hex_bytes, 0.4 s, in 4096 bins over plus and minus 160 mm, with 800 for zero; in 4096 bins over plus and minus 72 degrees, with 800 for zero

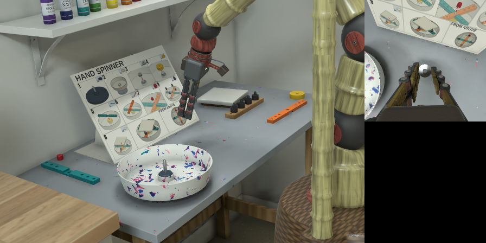R -26 572 1616, -26 95 17, 38 -6 93, 29. Base. Camera 703, -3 35 93, 100 8 0

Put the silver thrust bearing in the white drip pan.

7F03517B18467DC76CFFF800800800
